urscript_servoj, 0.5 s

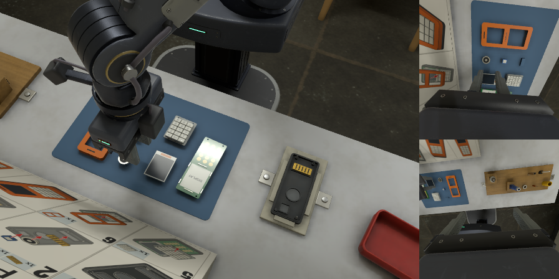R joints -29 14 -10 85 -16 88 21, 427 -163 1075, 0 0 -100, 0 -100 0, 110. L joints -7 41 12 90 -32 60 -55, 504 110 854, -1 0 -100, -100 -1 1, 27. Torso joints 437. Camera 735 313 1386, -47 -18 -87, -40 91 3
servoj([-0.5094, 0.2520, -0.1710, 1.4770, -0.2877, 1.5381, 0.3681]) # right
rq_move(0) # right
servoj([-0.1137, 0.7213, 0.2108, 1.5652, -0.5542, 1.0476, -0.9550]) # left
rq_move(192) # left
set_torso([0.437])

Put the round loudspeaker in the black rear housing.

servoj([-0.1541, 0.7883, 0.2076, 1.5147, -0.5611, 1.0402, -0.9165]) # left
